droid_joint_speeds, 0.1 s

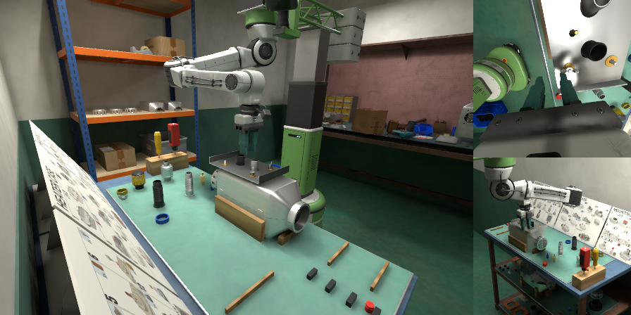R joints 26 77 -104 122 -109 86 9, 590 196 194, 0 0 -100, 100 0 0, 32. Torso joints 507. Base. Camera 1144 732 407, -65 -70 -30, -74 68 2

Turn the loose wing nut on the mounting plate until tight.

[-0.35, -0.03, 0.11, -0.27, 0.04, 0.02, 0.06, 0.66, 0.000, 0.000, 0.000, 0.00]
